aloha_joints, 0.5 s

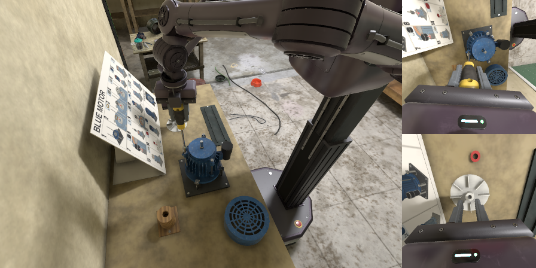R joints 75 36 -122 58 -48 9 30, 535 -337 64, 1 0 -100, -100 1 -1, 26. L joints 111 3 -116 74 -72 28 55, 536 -7 366, -1 -1 -100, -96 27 1, 32. Torso joints 911. Base. Camera 577 473 821, -14 -65 -75, -97 25 -3
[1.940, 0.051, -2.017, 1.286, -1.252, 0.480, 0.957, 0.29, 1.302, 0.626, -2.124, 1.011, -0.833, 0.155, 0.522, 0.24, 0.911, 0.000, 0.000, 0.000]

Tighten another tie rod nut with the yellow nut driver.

[1.943, 0.051, -2.019, 1.281, -1.249, 0.471, 2.130, 0.00, 1.305, 0.629, -2.124, 1.015, -0.835, 0.154, 0.523, 0.24, 0.910, 0.000, 0.000, 0.000]
